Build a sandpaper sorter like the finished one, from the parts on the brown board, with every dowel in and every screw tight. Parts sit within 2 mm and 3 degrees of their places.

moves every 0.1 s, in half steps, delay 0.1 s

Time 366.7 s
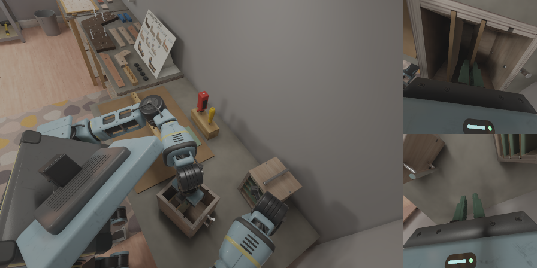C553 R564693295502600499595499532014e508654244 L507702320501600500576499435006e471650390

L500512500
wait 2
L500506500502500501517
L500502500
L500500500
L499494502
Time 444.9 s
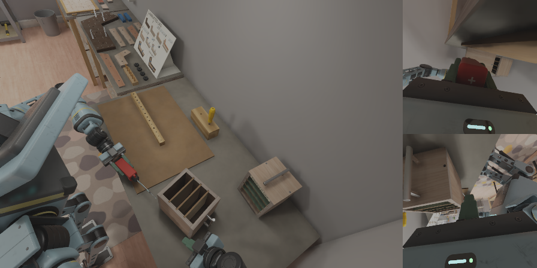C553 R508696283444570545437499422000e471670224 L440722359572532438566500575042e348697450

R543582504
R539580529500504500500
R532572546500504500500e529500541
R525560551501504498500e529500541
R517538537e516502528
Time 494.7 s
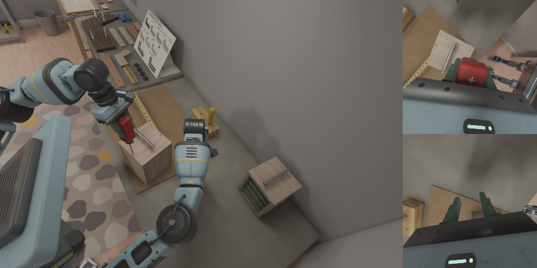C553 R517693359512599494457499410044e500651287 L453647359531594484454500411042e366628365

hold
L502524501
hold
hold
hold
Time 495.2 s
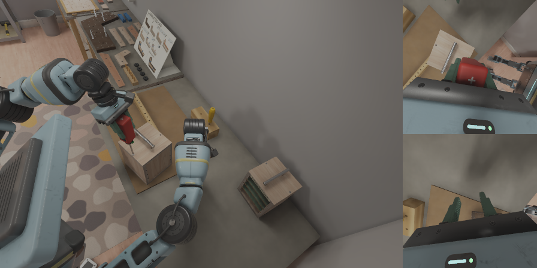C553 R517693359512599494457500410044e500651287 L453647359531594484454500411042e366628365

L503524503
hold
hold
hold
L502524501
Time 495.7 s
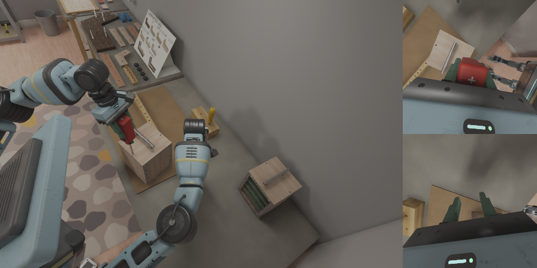C553 R517693359512599494457500410044e500651287 L453647359531594484454500411042e366628365

hold
hold
L502524504
hold
hold
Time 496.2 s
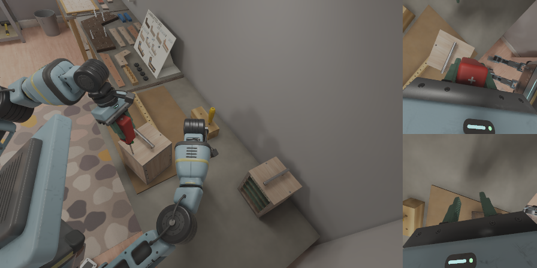C553 R517693359512599494457500410044e500651287 L453647359531594484454500411042e366628365

L503524503
hold
hold
hold
hold
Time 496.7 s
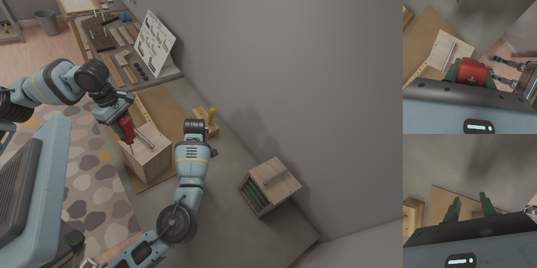C553 R517693359512599494457500410044e500651287 L453647359531594484454500411042e366628365

hold
hold
hold
hold
L500524503
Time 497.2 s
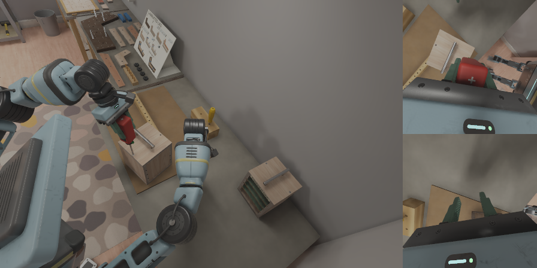C553 R517693359512599494457499410044e500651287 L453647359531594484454500411042e366628365

hold
hold
hold
hold
hold
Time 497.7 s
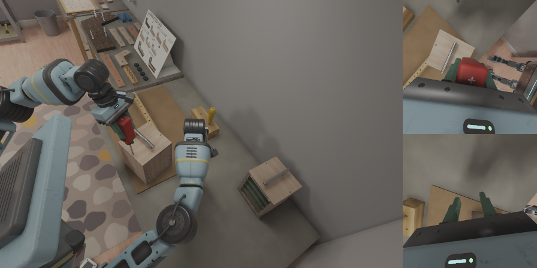C553 R517693359512599494457500410044e500651287 L453648359531594484454500411042e366628366

hold
hold
hold
hold
hold
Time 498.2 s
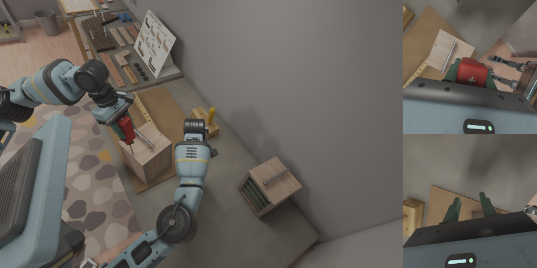C553 R517693359512599494457500410044e500651287 L453648359531594484454500411042e366628366

hold
L503524503
hold
hold
hold
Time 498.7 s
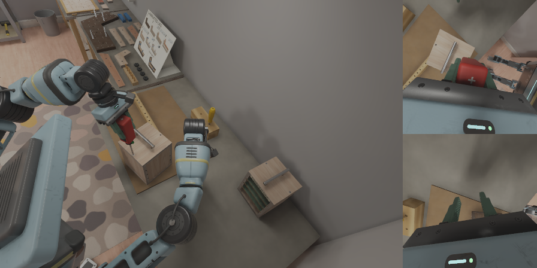C553 R517693359512599494457500410044e500651287 L453648359531594484454500411042e366628366

hold
L502524501
hold
hold
hold
L503526503
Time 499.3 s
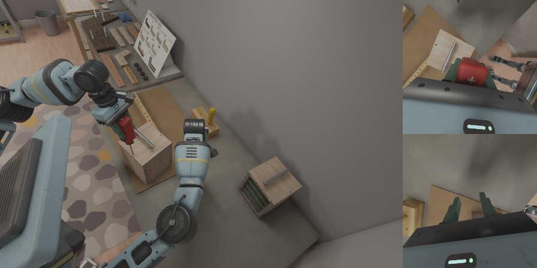C553 R517693359512599494457500410044e500651287 L453648359531594484454500411042e366628366

L503528503
hold
L503530503
hold
L503532503
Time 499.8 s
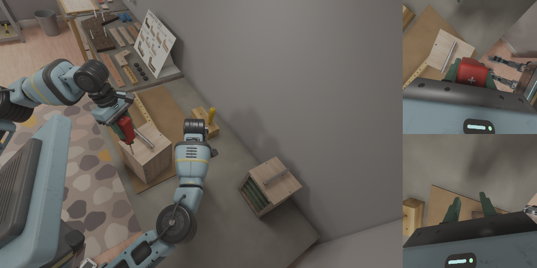C553 R517693359512599494457500410044e500651287 L453648359531594485455500411042e365628366

hold
hold
hold
hold
hold
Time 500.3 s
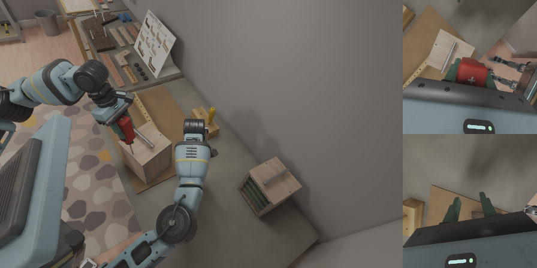C553 R517693359512599494457500410044e500651287 L453648359531594485455500411042e365628366

hold
hold
L503534503
hold
L503536503
L504538501
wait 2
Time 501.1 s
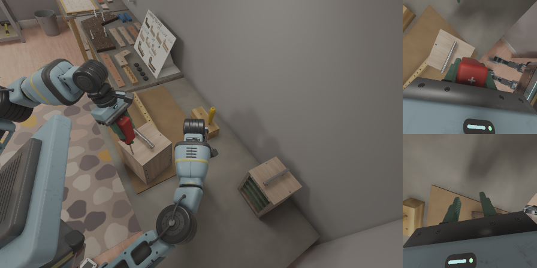C553 R517693359512599494457500410044e500651287 L453648359532594485454501411042e365628366

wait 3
L505532504
L505526504
L503520503
L503512500
L502506501
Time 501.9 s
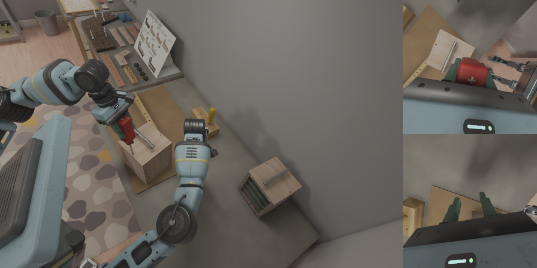C553 R517693359512599494457499410044e500651287 L453648359531594484454500411042e366629365

L502498501
L499482502
L495468503502500501500e506480479
L478454518502490501500
L460452534502480501500
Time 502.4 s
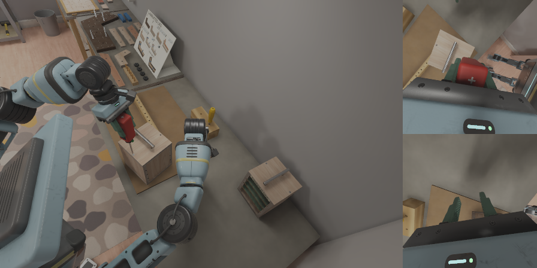C553 R517693359512599493457499410044e500651287 L453645360529594484453499412042e368627363

L440468552500474500500
L427490565500470500500e424494534
L421498570500468500500e417500536
L422498568500470500500e421502528
L423500566500470500500e429512527
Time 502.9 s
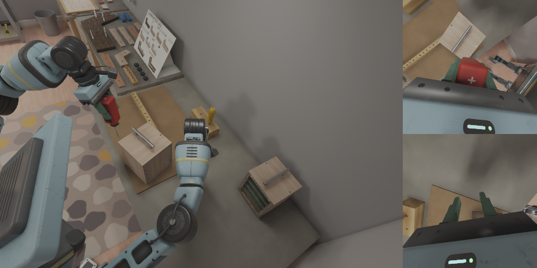C553 R517693359512599494457499410044e500651287 L437638374532595492475500403042e353624368

L423500566500470500500e435518527
L420500567499468502500
L420498567499468502500
L420500567500470500500
L422504568500470500500e441510506
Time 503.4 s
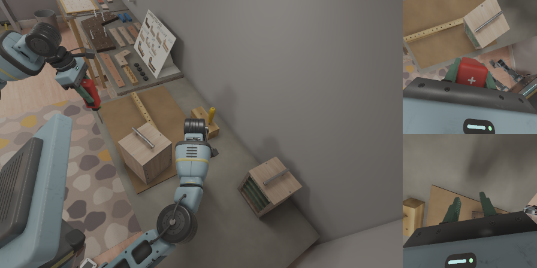C553 R517693359512599494457499410044e500651287 L416638393532595501505500400042e335627375

L423516566502470501500e441510503
L426526563502470501500
L428538560500470500500
L431548557500470500500e448544517
L433556557500468500500
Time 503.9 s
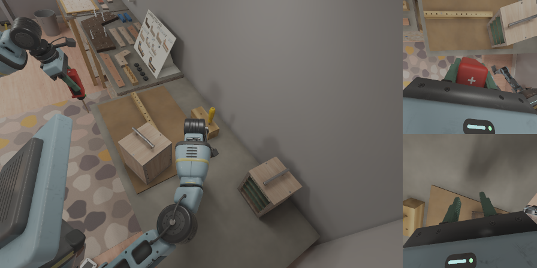C553 R517693359512599494457499410044e500651287 L395644410531595511533500405042e318633377

L435558555500468500500
L436558554499470502500
L437558552499470502500
L437560552500468500500e456532498
L436560551500470500500e458528494
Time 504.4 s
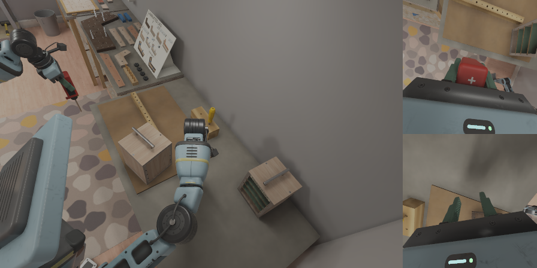C553 R517693359512599494457499410044e500651287 L377660426526595519559500419042e305644379

L434558552500470500500e463530495
L434558552500468500500e467532496
L436560554502468501500e471526495
L440556549502472501500
L463532529500484500500
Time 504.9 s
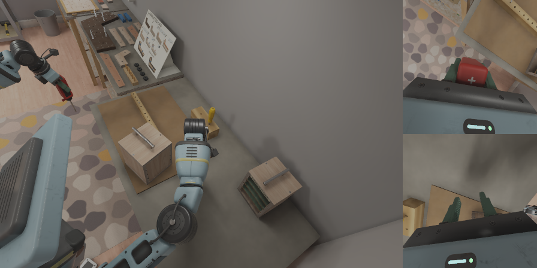C553 R517693359512599494457499410044e500651287 L360677441519595526580500440042e295652378

L488508508500494500500
L501496498
hold
hold
hold
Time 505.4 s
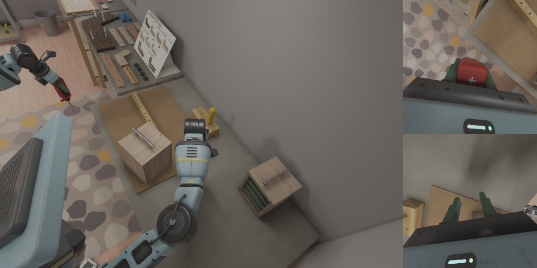C553 R517693359512599493457499410044e500651287 L355681445517595527584500446042e294655378

hold
L503498500
hold
L500498500
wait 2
B502502497
B505507487
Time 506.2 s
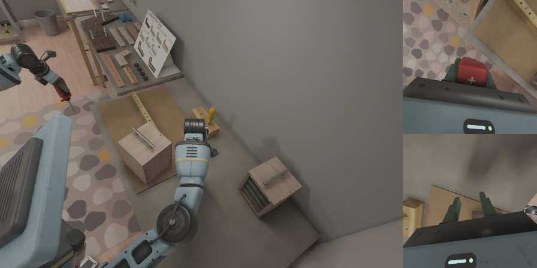C553 R517693359512599494457499410044e500651287 L355681445517595527584500446042e294655379

B511513472
B516520459
B521525448
B524529440
B527531435
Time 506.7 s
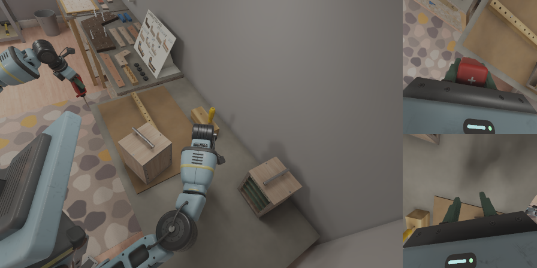C553 R525693351511599492447499415044e500651282 L375681455520595525577500437042e306654396

B527531433
B527531434
B524528440
B521524449
B516519459
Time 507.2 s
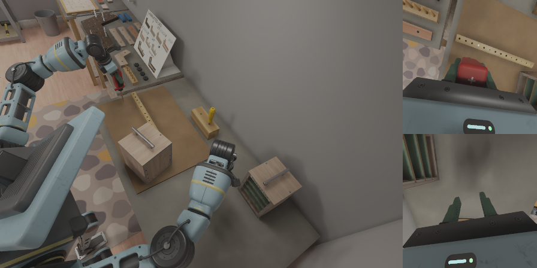C553 R539693333509599490428499431044e498651271 L418682471526595519560500420042e337654430

B511513473
B505507487
hold
hold
hold
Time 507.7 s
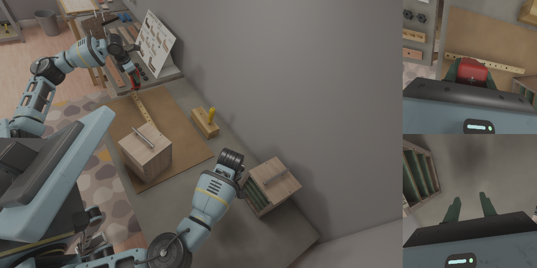C553 R543693326508599489422499437044e497651268 L435682473527595517552500415042e351654440

hold
hold
hold
hold
L498498499
L497498497
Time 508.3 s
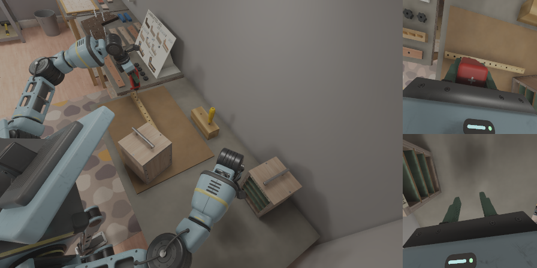C553 R543693325508599489422499437044e496651268 L435681473528595517552500415042e350654440

hold
hold
hold
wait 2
L500504500
L502510501501500498500
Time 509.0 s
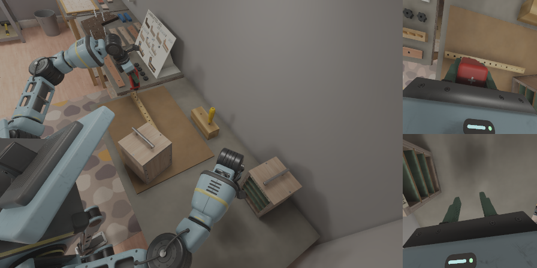C553 R543693325508599489422499437044e496651268 L435682473528595517552500415042e350655440

L503512503
L502508501
L500506500
L498506499
L500504500
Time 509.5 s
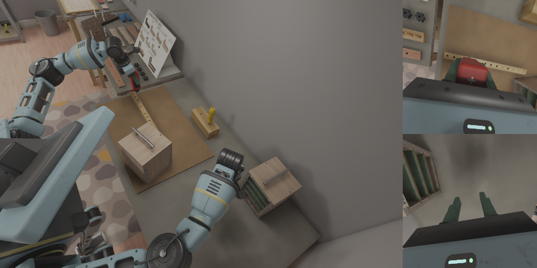C553 R543693325508599489422499437044e496651268 L435684473528594518552500415042e349656440

L500504503
L500504503
L499504502
L496504499
hold
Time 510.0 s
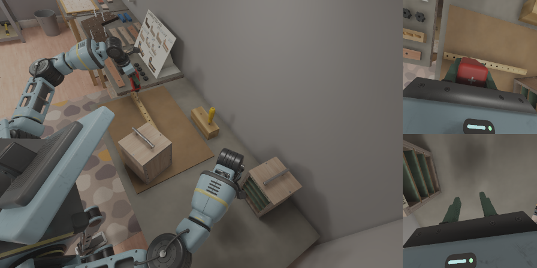C553 R543693325508599489422499437044e496651268 L435685473529594518552500415042e349656440

L497504497
L500504497
L503504497
L504504498
L504504501
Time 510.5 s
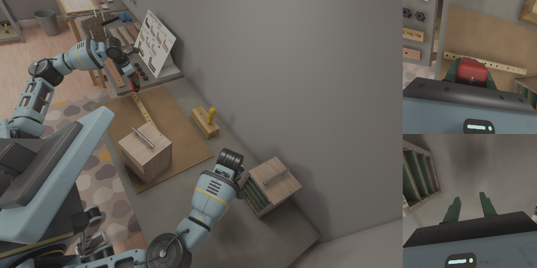C553 R543693325508599489422499437044e497651268 L435685473529594518552500415042e349656440

hold
L500504503
L499504502
L497498500
L499488502
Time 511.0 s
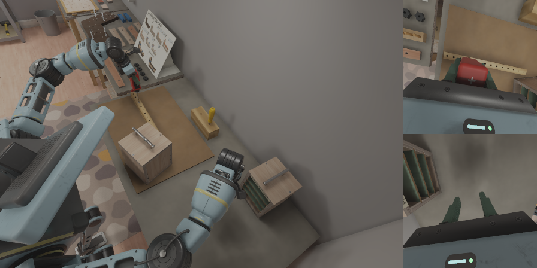C553 R543693325508599489422499437044e496651268 L435685473528594518552500415042e349656440

L500472500
L501462498
L498460499
L500464500
L500476500
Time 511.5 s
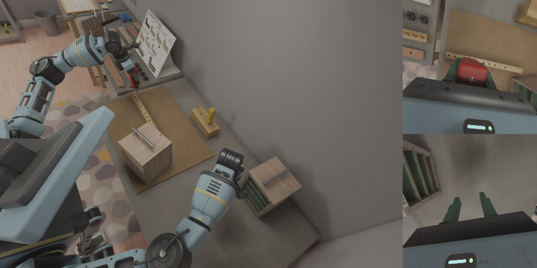C553 R543693325508599489422499437044e496651268 L435677473528594518552500415042e351654440

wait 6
L498498499
hold
hold
hold
L514466473500512500500
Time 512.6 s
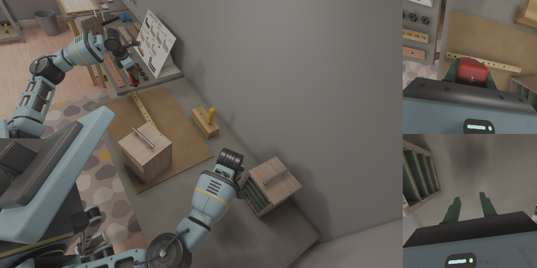C553 R543693325508599489422499437044e496651268 L435676473528594518552500415042e351653439

L530434444500522500500e524464489
L535418431500528500500e533456485
L534420432500528500500e532460482
L534422435500528500500
L534420435500528500500
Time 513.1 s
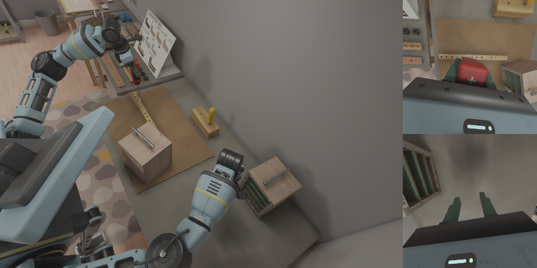C553 R543694325508599489422499437044e497651268 L442659458531594511533500406042e358645437

L534420435500528500500
L533422434501526498500
L535424431501526498500e546454465
L537430429500528500500e548454459
L540440422500528500500e550462458
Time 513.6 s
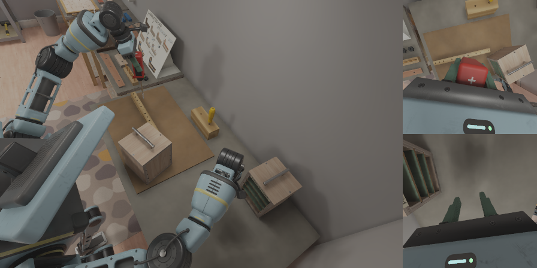C553 R543693325508599489422499437044e496651268 L452638440533594503507501400042e371634429

L542456416500528500500e547472461
L546472411500528500500e545478464
L547484407500528500500e543484466
L548494405500526500500e545490467
L547498407501526498500e544494468
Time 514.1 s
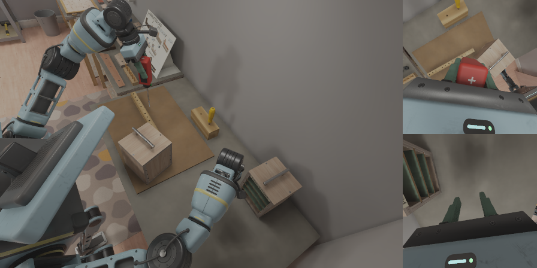C553 R543693325508599489422499437044e496651268 L463629416532594494481501402042e384626419

L548498405500528500500e547494461
L547498407500528500500e548492457
L548498405500528500500e549492449
L543500412500526500500
L526514446500514500500
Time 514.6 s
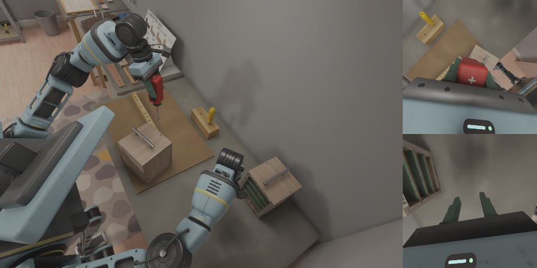C553 R543693325508599489422499437044e496651268 L476630390530594486456501410042e397624407

L508526483498504499500
L497520503
hold
hold
hold
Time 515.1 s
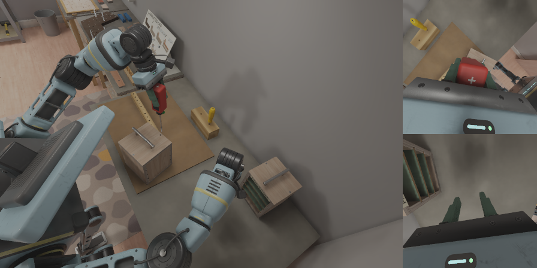C553 R543693325508599489422499437044e496651268 L478634386530594484452500412042e400626407

hold
hold
hold
L494508501
L490518500502500501500
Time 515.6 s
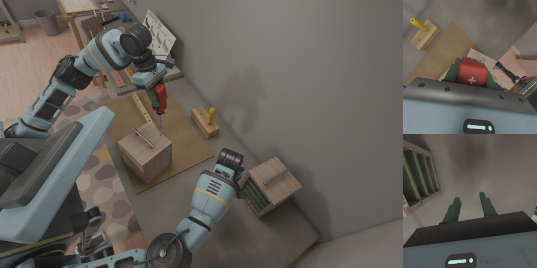C553 R543693325508599489422499437044e497651268 L478634386530594485453500412042e400626407

L492520501
L497516500
L498512499
L498508499
L500504500
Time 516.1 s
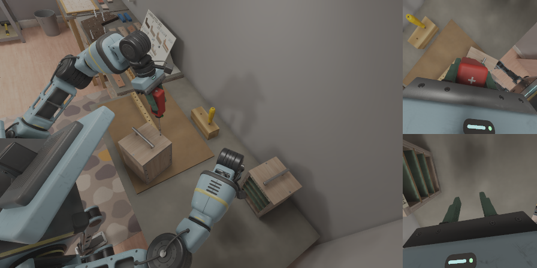C553 R543693325508599489422499437044e496651268 L477639386529595485452501412042e398628411

L500504500
hold
hold
hold
L500502500
L500508500
